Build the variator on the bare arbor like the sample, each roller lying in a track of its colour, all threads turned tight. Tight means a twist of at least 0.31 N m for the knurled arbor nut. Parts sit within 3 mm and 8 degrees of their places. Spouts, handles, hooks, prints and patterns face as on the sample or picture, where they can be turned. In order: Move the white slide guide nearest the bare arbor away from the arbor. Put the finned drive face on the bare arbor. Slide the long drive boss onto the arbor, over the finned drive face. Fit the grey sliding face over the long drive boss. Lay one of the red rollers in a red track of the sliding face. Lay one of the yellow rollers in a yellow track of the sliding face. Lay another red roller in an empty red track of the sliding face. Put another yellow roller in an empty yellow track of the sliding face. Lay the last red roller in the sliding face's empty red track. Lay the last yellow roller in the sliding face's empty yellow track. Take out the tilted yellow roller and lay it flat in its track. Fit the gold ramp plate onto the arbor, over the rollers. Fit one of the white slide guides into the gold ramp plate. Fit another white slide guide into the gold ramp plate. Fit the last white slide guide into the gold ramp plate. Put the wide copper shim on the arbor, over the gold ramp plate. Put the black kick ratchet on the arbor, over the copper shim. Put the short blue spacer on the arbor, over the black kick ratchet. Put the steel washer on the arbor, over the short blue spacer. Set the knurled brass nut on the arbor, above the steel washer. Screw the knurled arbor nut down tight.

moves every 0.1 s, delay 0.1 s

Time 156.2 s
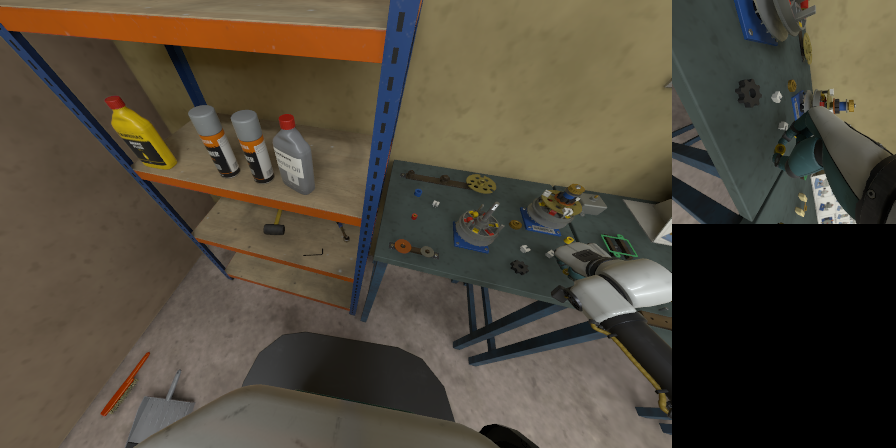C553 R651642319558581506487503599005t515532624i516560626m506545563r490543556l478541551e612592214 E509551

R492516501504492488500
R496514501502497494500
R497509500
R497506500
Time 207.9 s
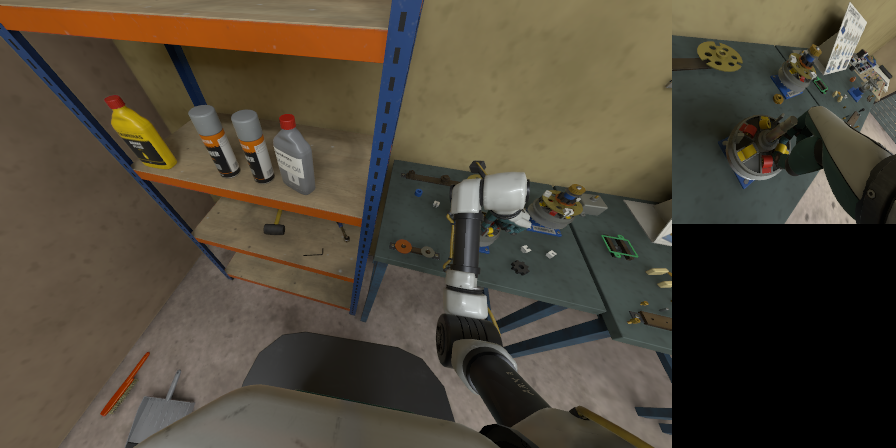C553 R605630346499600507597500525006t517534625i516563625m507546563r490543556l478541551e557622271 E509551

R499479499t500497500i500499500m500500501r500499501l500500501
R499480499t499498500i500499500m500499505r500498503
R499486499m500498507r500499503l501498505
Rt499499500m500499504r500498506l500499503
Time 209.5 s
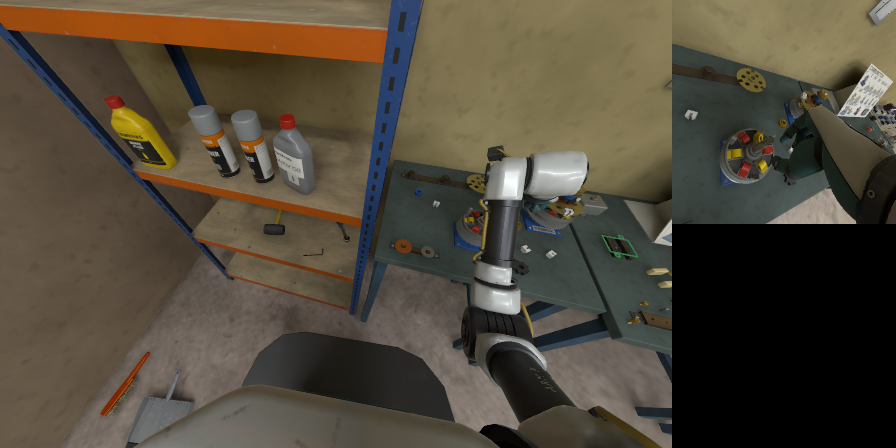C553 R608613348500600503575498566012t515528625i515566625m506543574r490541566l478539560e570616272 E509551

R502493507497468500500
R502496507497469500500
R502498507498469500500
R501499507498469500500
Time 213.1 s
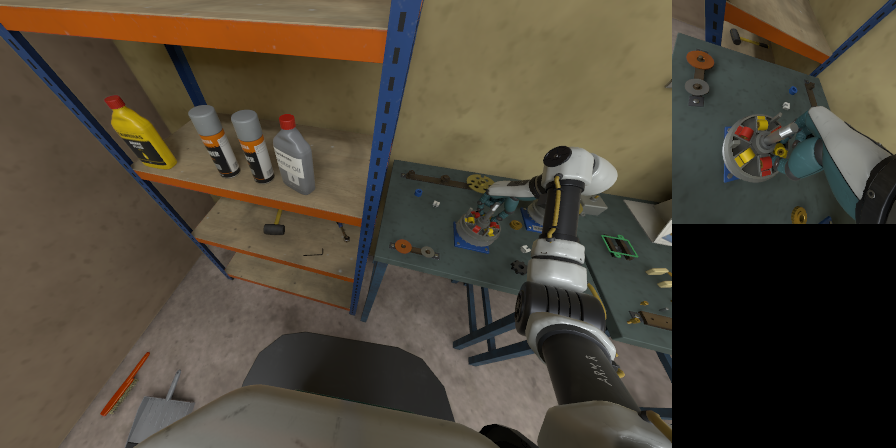C553 R609630358503600494437507577012t515528624i515566625m506543574r490541566l478539560e587600278 E509551

Rt500505500i501494500
Rt500507500i500499500
Rt500504499i501495499
Rt500508497i501491497m500500498r500500498l501500498
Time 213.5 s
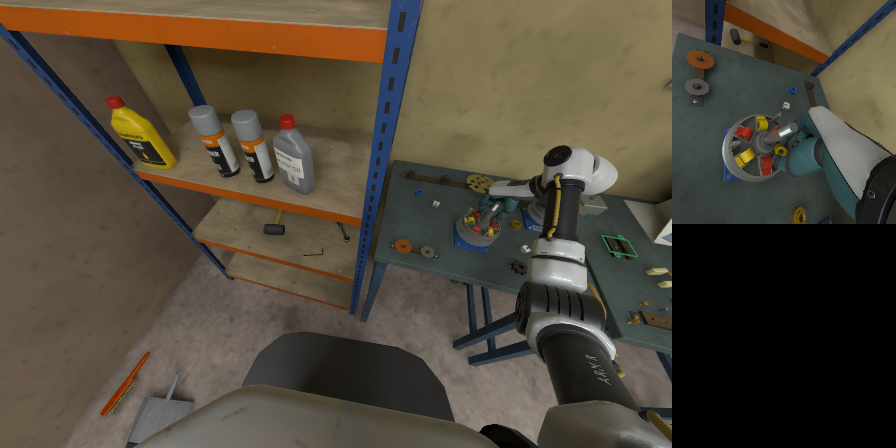C553 R609630358503600494437507577008t515531625i515564626m506543574r490541566l478539560e587600278 E509551

Ri501489497m500500497r500500497
Rt500509498i501489497m500500497l501500497
Rm500500497r500500497l501500497
Rm500500497r500500497
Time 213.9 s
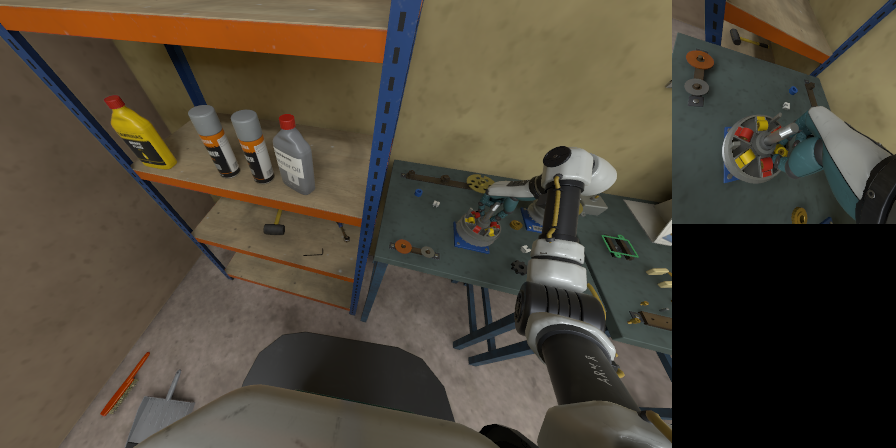C553 R609631358503600494437506577007t515531625i515562626m506544571r490541563l479539557e587600278 E509551

hold
Rt501509497m500500497r500500497l500500498
R499497499
R499495499m500500497r500501498l500501498
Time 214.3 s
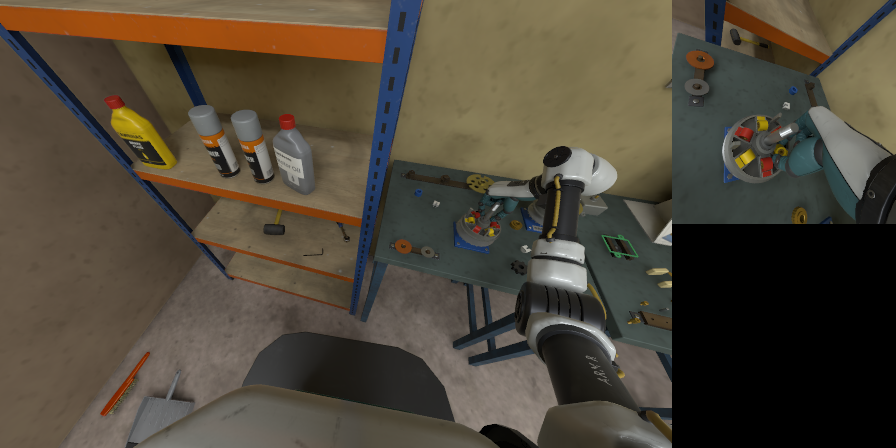C553 R609630358503600494437506577007t515531625i515562626m506544568r490540560l479539554e587600278 E509551

R499493499
R499493499
R499493499t500505499m500501498r499501499l500501499
R499493499
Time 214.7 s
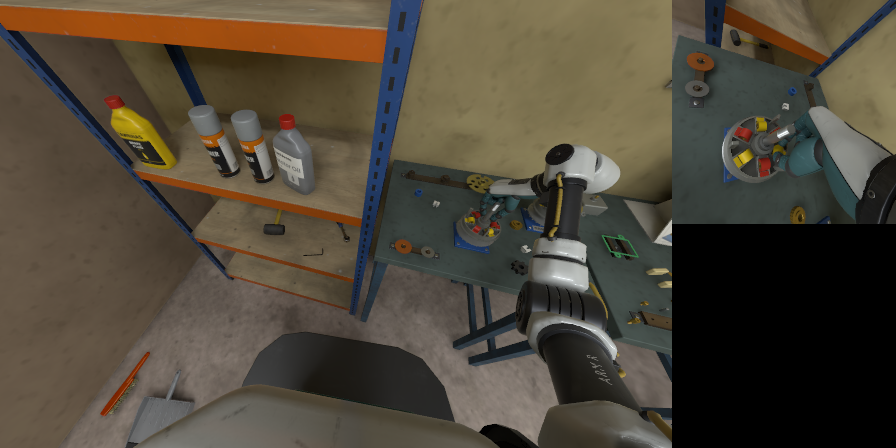C553 R609629358503600494437507577002t516534624i516559625m506544566r490541558l479540553e587600278 E509551

R499492499i501495498m500500499
R498493499t500504499i500498499m500499501l500500501
R498494499m500499502r500500501
Rm500500503r500500502l500499502
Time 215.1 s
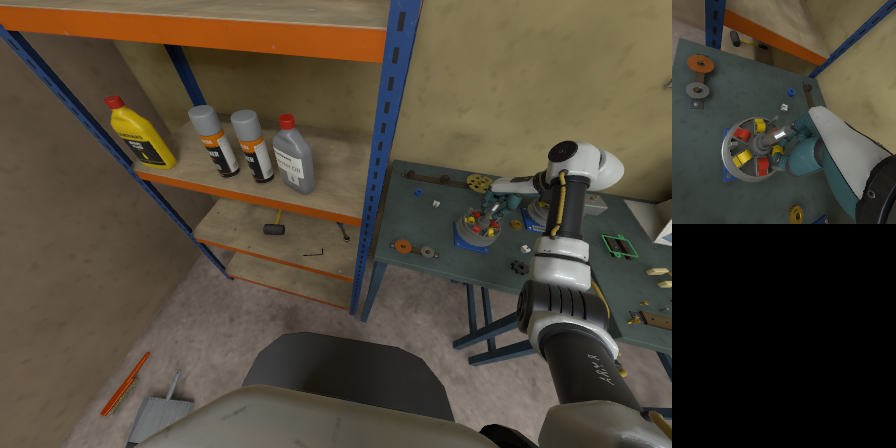C553 R609627358503600494437506577003t515533624i516559625m506544565r490542558l478541553e587599278 E509551

Ri500497499
hold
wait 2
Ri500495499
hold
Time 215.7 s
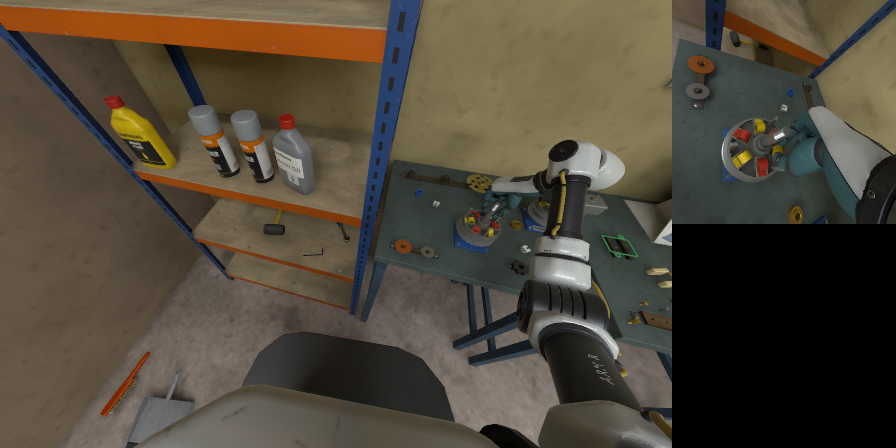C553 R609627358503600494437506577003t515534624i516559625m507544567r490542560l478540554e587599278 E509551

Ri501495499
hold
hold
R500499501501500502500
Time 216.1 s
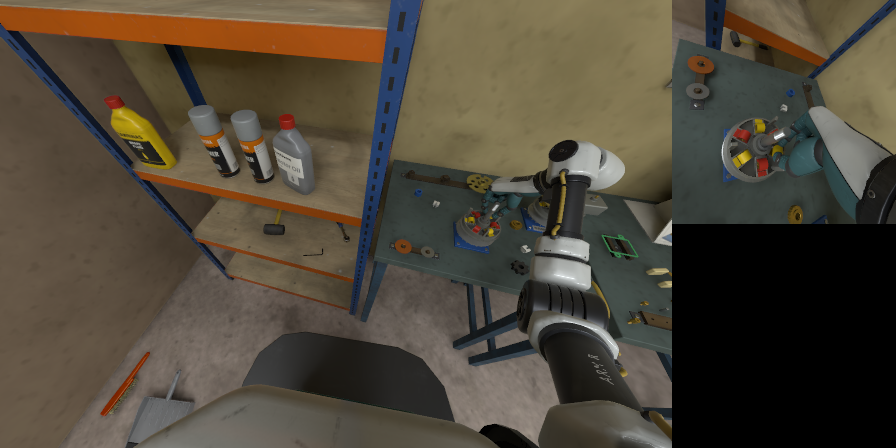C553 R609627358503600494437506577003t515534624i516559625m506544567r490542560l478540554e587599278 E509551

R501500503503500504500
R501501502504500505500
R500501500504500504500
R499502498
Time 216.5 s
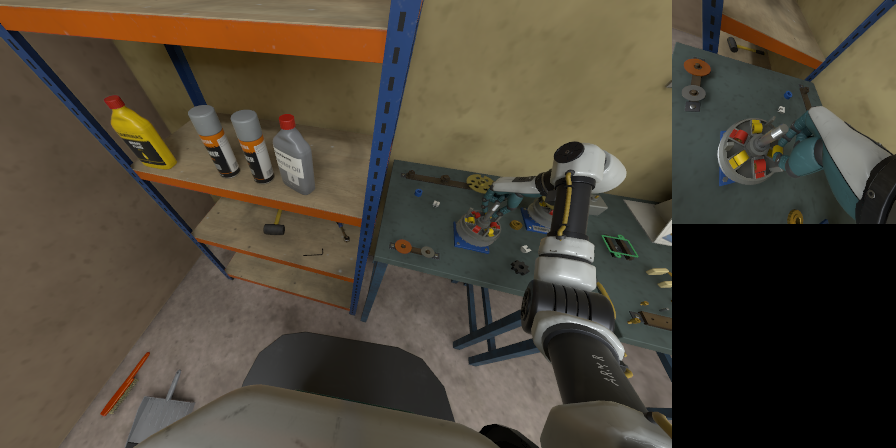C553 R609627359498600497437501577003t515534624i516559625m506544567r490542560l478540554e589598278 E509551

R499501499
R498501499501500501500
R498501500502500502500t500504499m500500499l501501499
R498500500504500503500r500500499
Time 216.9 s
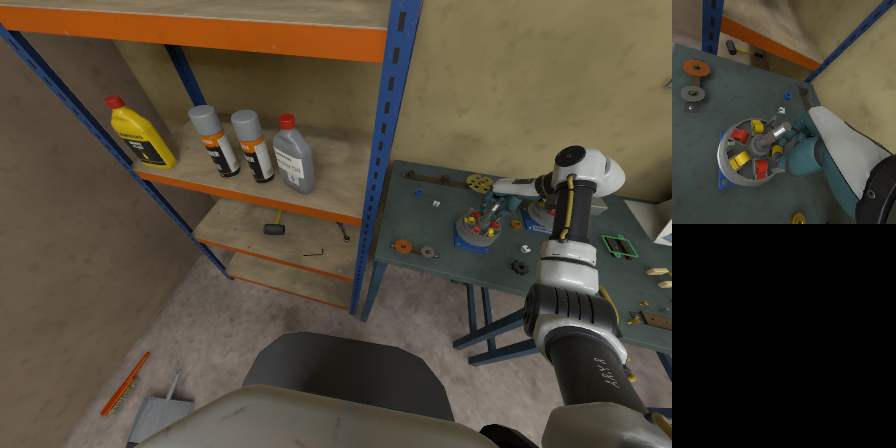C553 R609628359496600499437498577003t516534624i516559625m506544567r490542560l478540554e589599276 E509551

R499500499506500504500t500504499
R499500498509500507500t500505499i500497499
R500501497512499510500m500500499r500500499
R502501495514499512500t500505499i500497499
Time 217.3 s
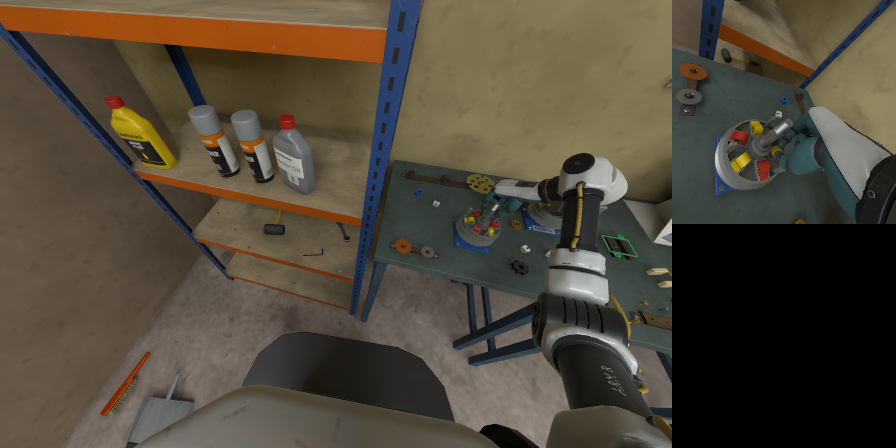C553 R609629359489599508437487577000t516536623i516556624m507544566r490542559l479541553e592600273 E509551

R503502495514500512500
Ri500497499
R500501499504500504500m500500501r500500501
Ri501495499
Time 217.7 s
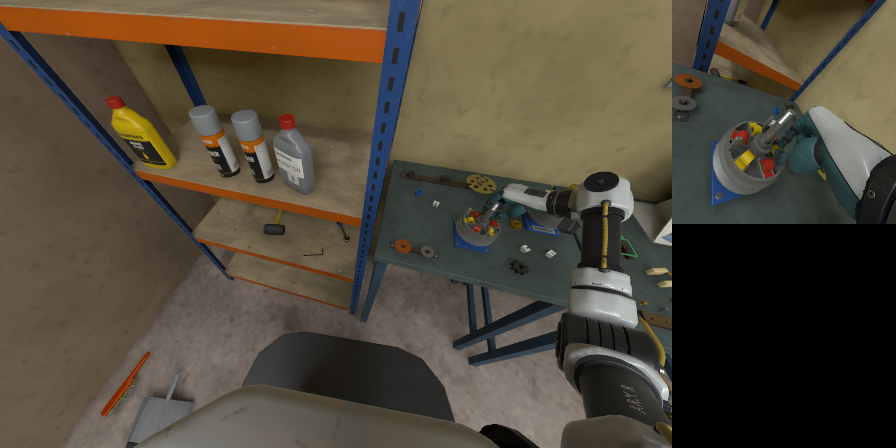C553 R609629359478595522439469573000t516539623i516556624m507544566r490542559l479541553e597601265 E509551

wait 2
Rt499501500i500498499
Rt500501500i500501500
Rt500498500i499503500
Rt500496500i499505500
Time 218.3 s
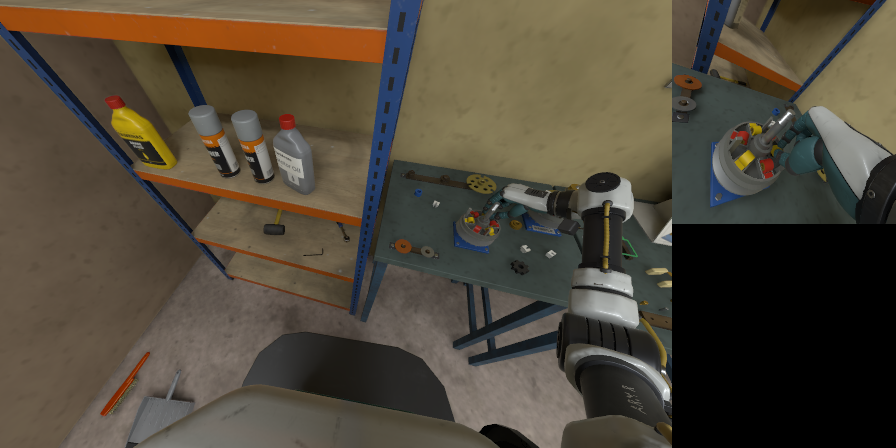C553 R610629359477595522439468573000t516538623i516555625m507544567r490542559l479541553e598601265 E509551

Rt499492500i499507500m500500502r500499502l500499501
Rt498490501i499509501r500498503l500500502
Rt498490501i499506501m500501503r500498503l500500503
Rt498492501m500500502r500499503l500500503
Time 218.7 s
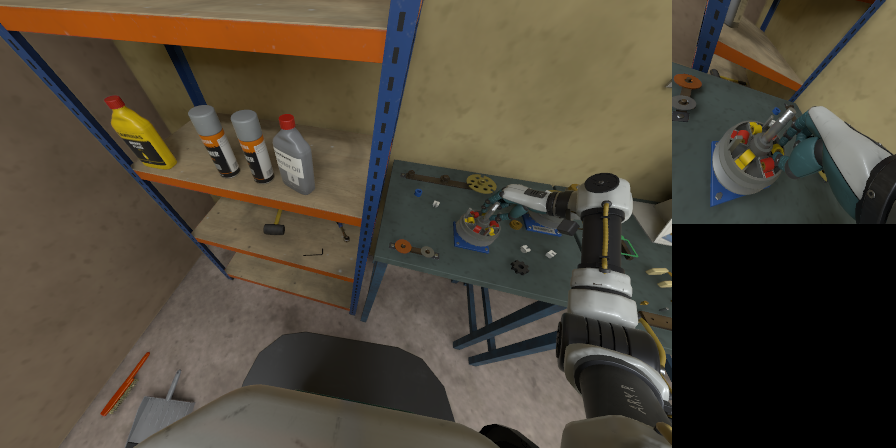C553 R609629359477595522439468573007t516532623i515563625m507544568r490541561l478540554e597601264 E509551

R498497499498500498500t498494501m500500502
R498496499494498494500m499500502r500500502l500500502
R497495501491497490500m499500502r500500502l500500501
R496495501488496487500m500500502
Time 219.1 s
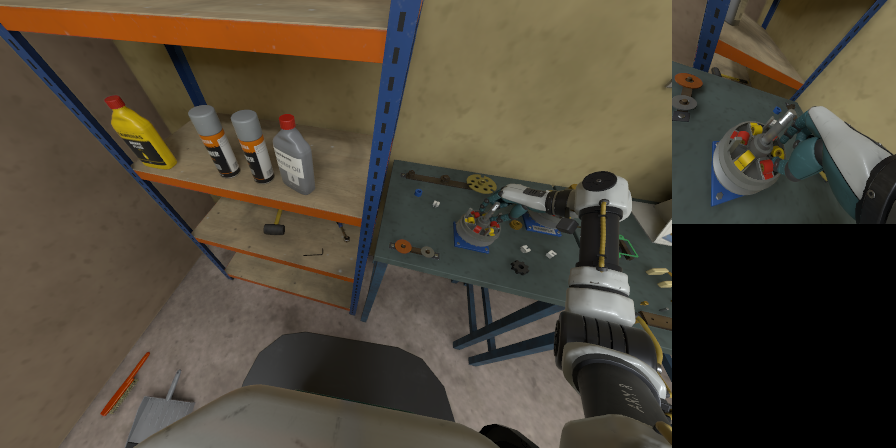C553 R609629359479596519438472573014t515526624i515566626m507545571r490540564l478540558e597601266 E509551

R495495502486495485500t499499500m500500502r500501501l500499501
R496494502485495485500
R496494502486495486500t498501500
R496496501488496487500t498502500m500499501l501500501
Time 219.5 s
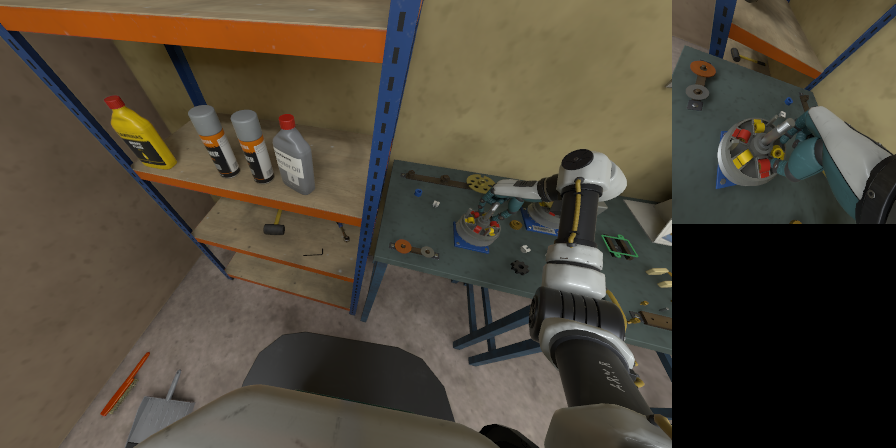C553 R609629359496600502431496572016t515524625i515566626m506544573r490540566l478540559e590599277 E509551

R496496500491497491500t498503500
R497497500495498495500m500499501
R499497499t499502499
Rt499502499
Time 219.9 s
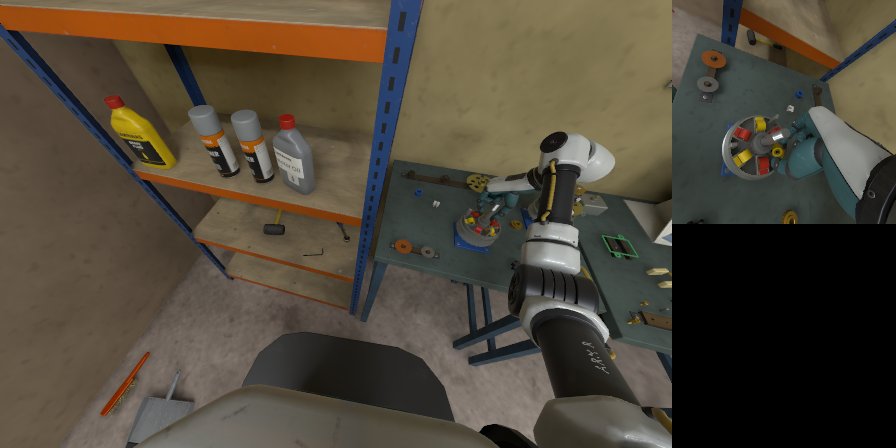C553 R609628359508599489429514569013t515526625i515566626m506543574r490540566l479540560e584595284 E509551

hold
hold
R497499500500497500500
R497501500500494500500
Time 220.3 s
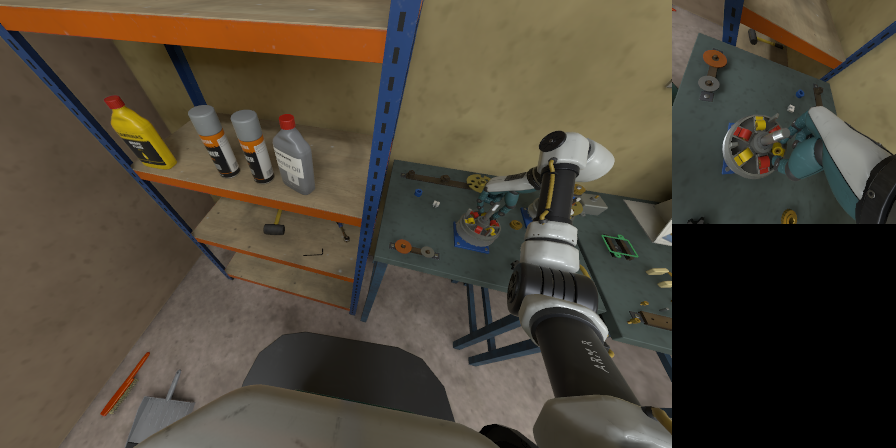C553 R609628359509599489429514569011t515528624i515566626m506543574r490540566l479540560e584595284 E509551

R497503500500494500500
R498504499501496500500
R499505499
R499504499
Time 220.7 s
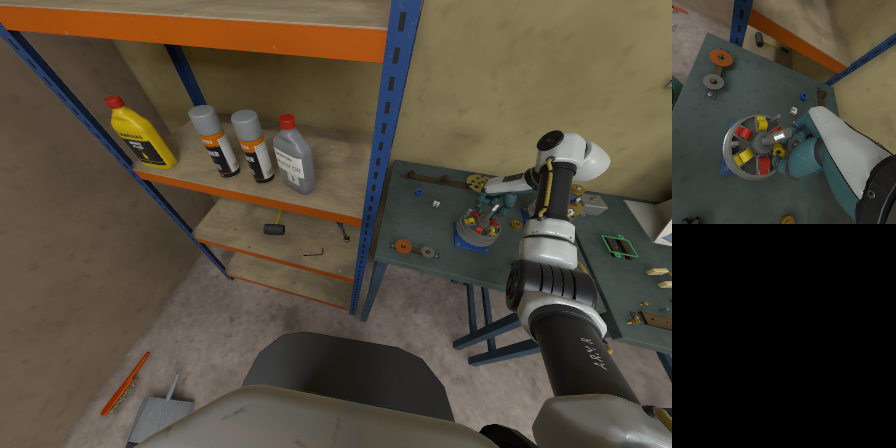C553 R608629359509599490425514564011t515528624i515566626m506543574r490540566l479540560e583594285 E509551

R499502499
Rt498499501
hold
hold
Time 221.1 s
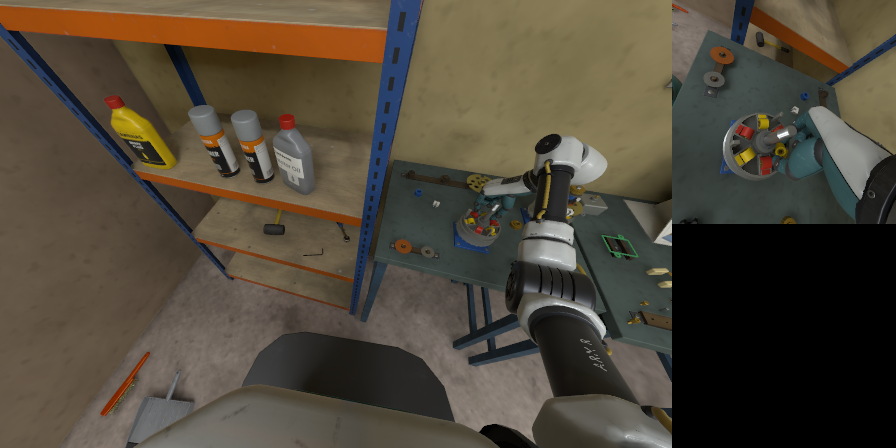C553 R608631359509599490424514564011t515528624i515566626m506543574r490540566l479540560e583595285 E509551

hold
Rt500507500i501494500
hold
Rt501508499i501494500
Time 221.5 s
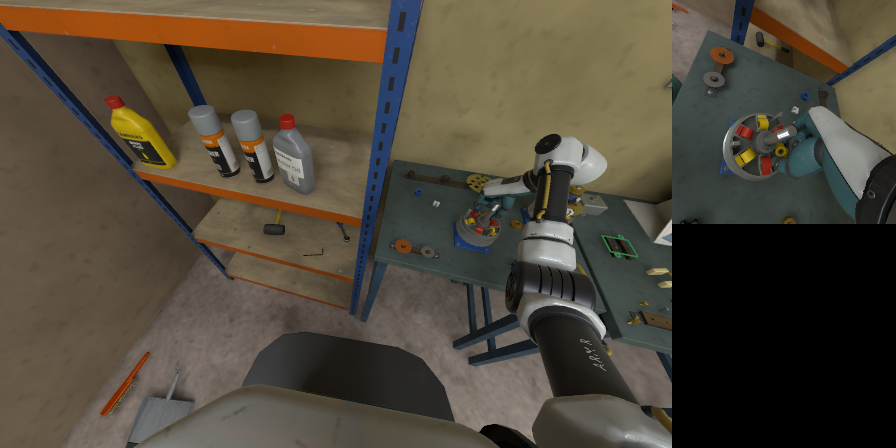C553 R608631359509599490424514564011t514528625i515565626m506543574r490540566l479540560e583595285 E509551

Rt500505499i500496499
Rt501509497i501492497m500500499r500500499l500500499
Rt500510497i501490497m500500497r500500497l500500497
hold
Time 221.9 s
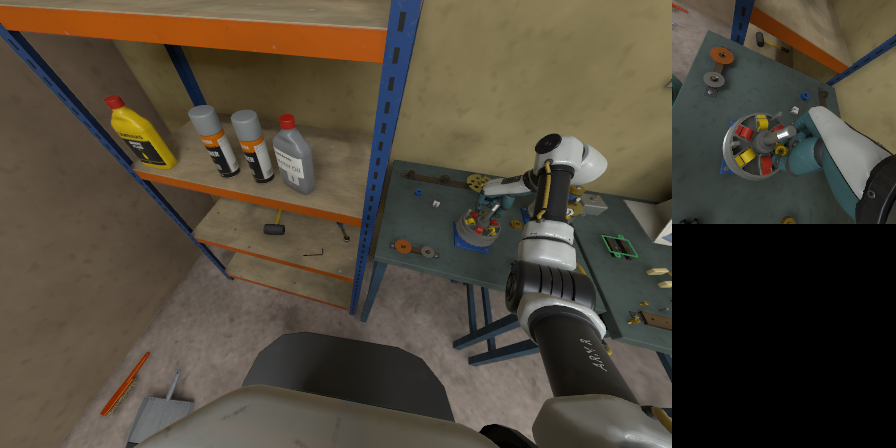C553 R608630359509599490424514564008t515530625i515563626m506543574r490540566l479540559e583595285 E509551

Rt500508498i501494498m500500497r500500497
Ri501493498m500500497r500500497l500500498
Ri501494498m500500497l500501498
Rt500507498m500500497r500501498l500501498
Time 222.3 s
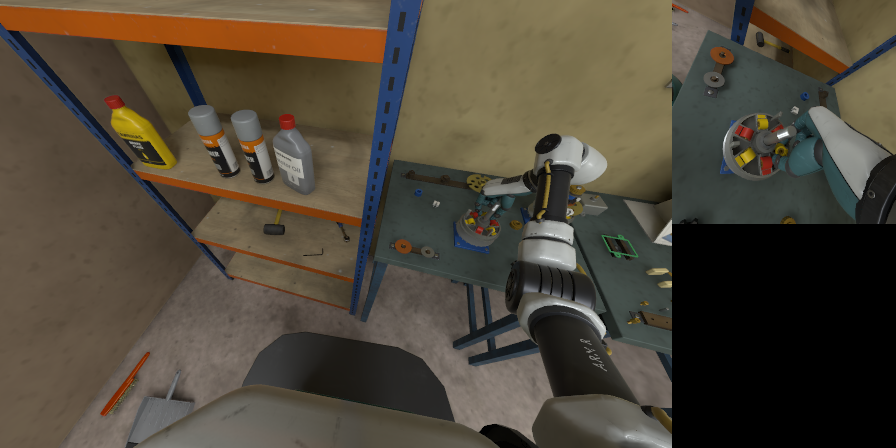C553 R608631359509599490424514564008t515530625i515563626m506544570r490540562l479540556e583595285 E509551

Rt500508498
R499497499t500507498
R499495499i501494499
R499493499
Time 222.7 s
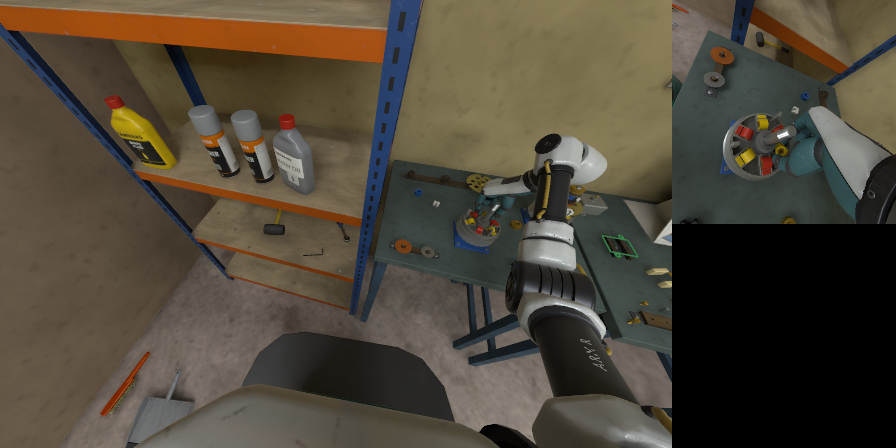C553 R608630359509599490424514564008t515530625i515563625m506544567r490541560l478541554e583595285 E509551

R499492499
R499492499
R499492499
R499493499
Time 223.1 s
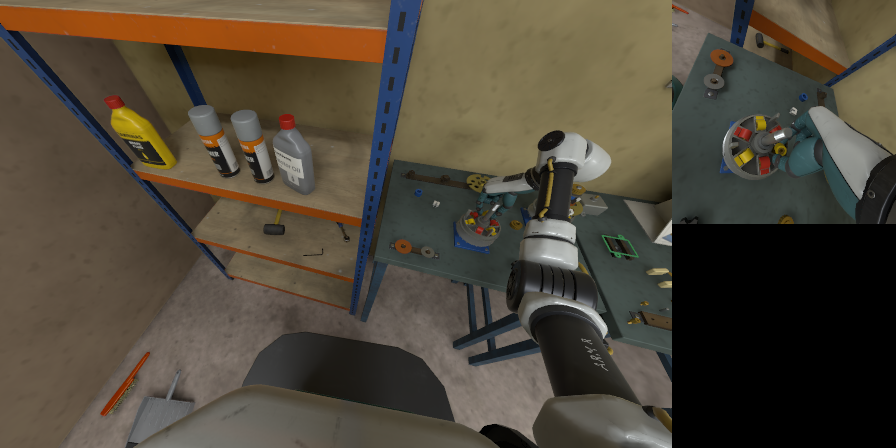C553 R608628359509599490424513564008t515531625i516563626m506544567r490541560l478541554e584595285 E509551

R499493499
hold
hold
hold
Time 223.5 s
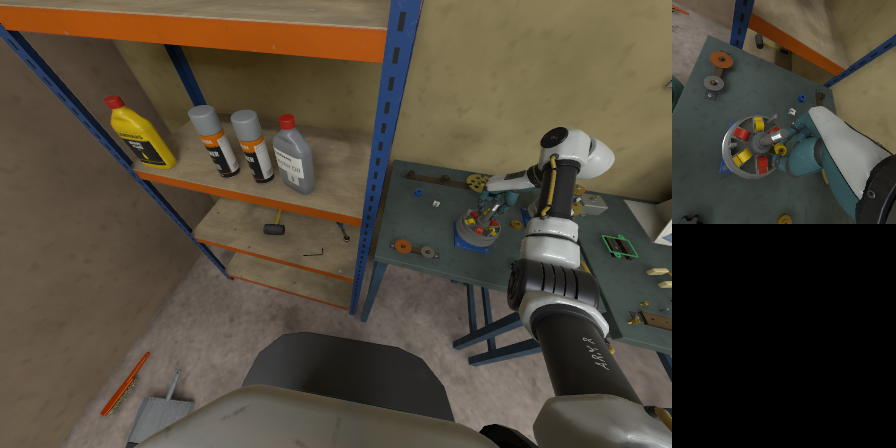C553 R608627359509599490424513564008t515531625i516563626m506544567r490541560l478541554e584594286 E509551

R498492499
R498485500
R495476504503502500500
R490474509506504502500
R478479515513508506500
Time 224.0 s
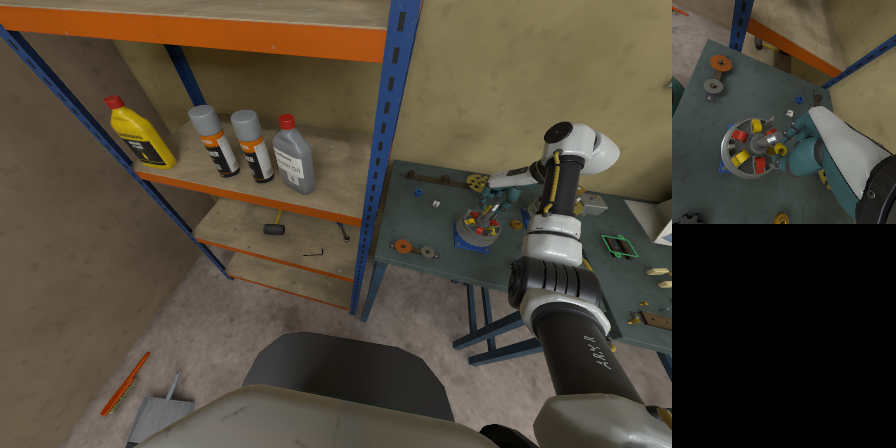C553 R608623360509599491425513564008t515531625i516563626m506544567r490541560l478541554e584593286 E509551

R467488519518511511500
R456502512521513514500
R451514502520514517500
R450530491518513517500
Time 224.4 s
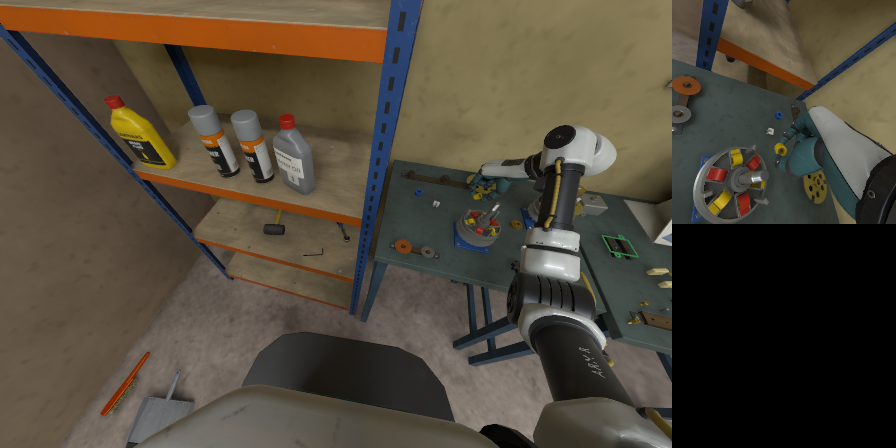C553 R597618367498599511433491574008t515531625i516563626m506544567r490541560l478541554e584601279 E509551

R455540486516512516500i501492498
R463547485513510513500t501508498i501491497m500501499r500501499
R471547487511508511500t501509498i501490497r500501498l500500499
R479540491508505507500t501508498i501492498m500501498l500500498
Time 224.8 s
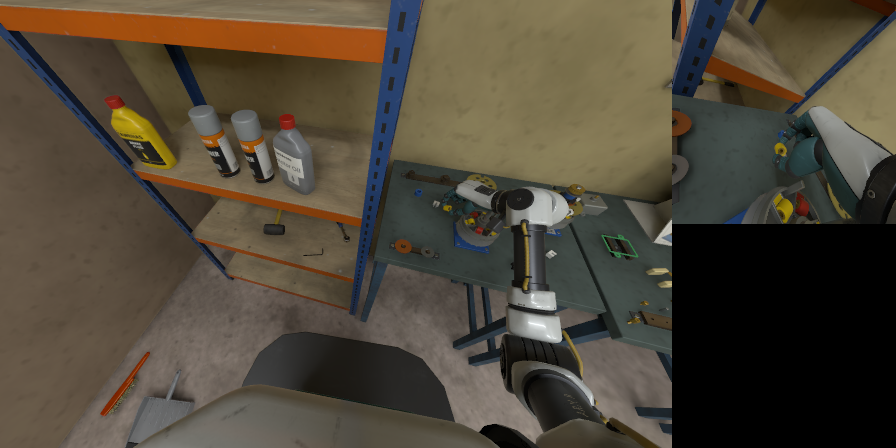C553 R580631364482593533450463578008t515531625i516563626m506544567r490541560l478541554e581619258 E509551

R487530494505503504500t501506499i501494499m500500499l500500499
R494519497502502502500m500499501r500500501l501500500
R497513498l501500501
R499509499r500499502
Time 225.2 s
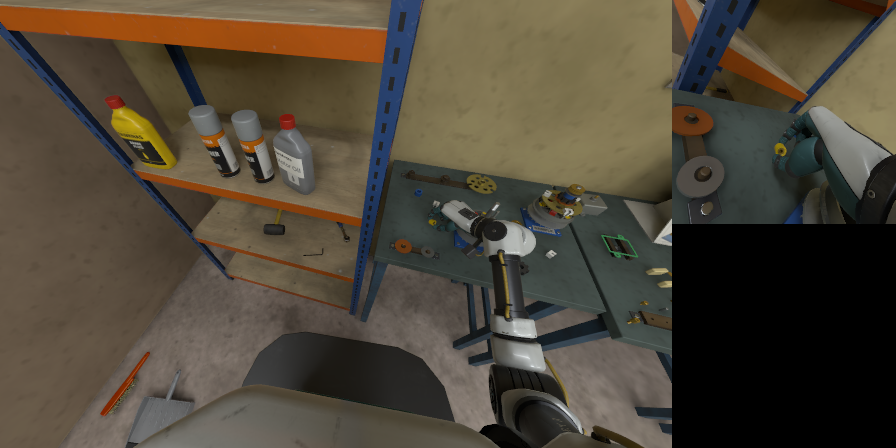C553 R574644362477588541457453577008t515530625i516563626m507544566r490542558l478541553e576625249 E509551

R499506500
R499504500
hold
hold
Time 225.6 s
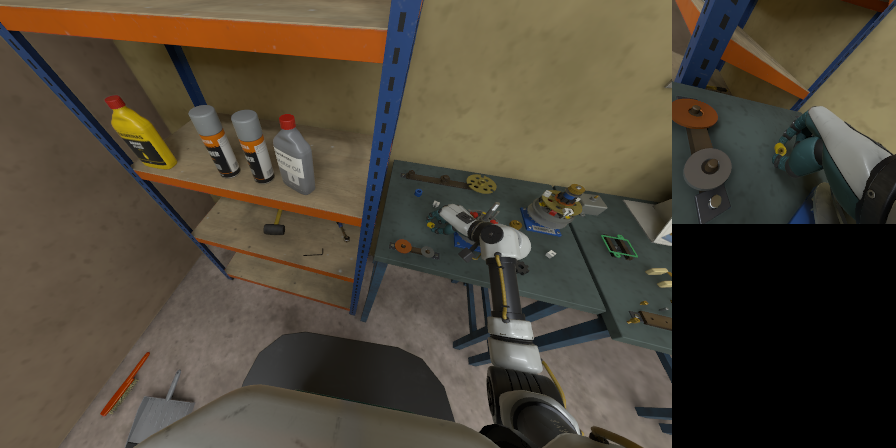C553 R574647362477588541458453578007t515531625i516563626m507544567r490541560l479541554e575625249 E509551

Ri500492498l500500501
Rt500506498r499500499
Rt500503499i500496499l500499500
R499500500t500500501i501500500r501500500l500500499
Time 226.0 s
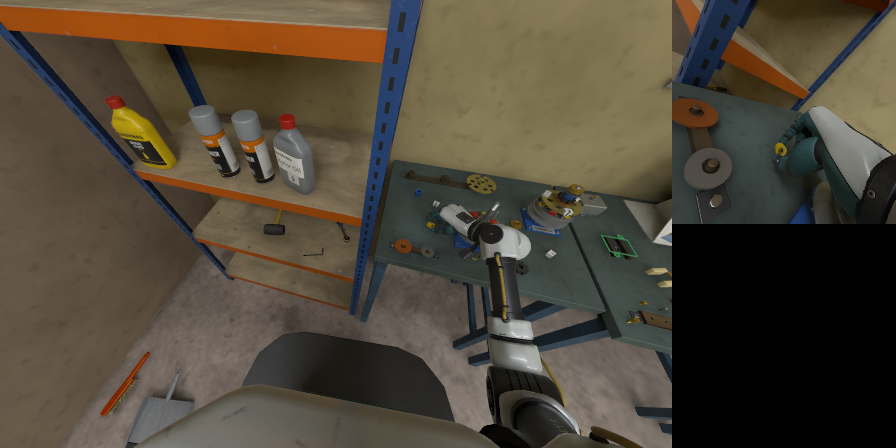C553 R574647362477588541458453578007t515531625i515563626m507544567r490541560l479541555e575625249 E509551

R499498500t500498500i501502500r501500500
R499497500t500495500i500504500
Rt500490499i500508499m500500502r500500502l500500501
Rt500489500m500499503r499500503
